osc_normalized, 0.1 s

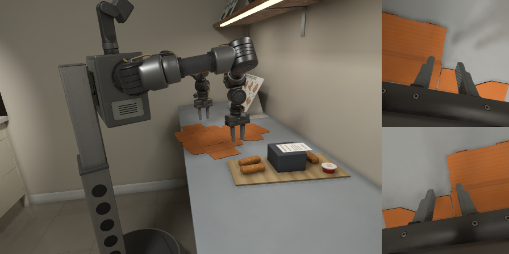R 533 -225 57, 0 -3 -100, -99 12 0, 38. L 592 199 58, 0 2 -100, 99 -16 0, 39. Base. Camera -137 -1092 490, 42 85 -31, 88 -46 -8

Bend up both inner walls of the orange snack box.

[-0.044, -0.036, -0.013, 0.000, 0.000, 0.010, -0.29, -0.033, 0.044, -0.013, 0.001, 0.000, -0.010, -0.30, 0.000, 0.000, 0.000]
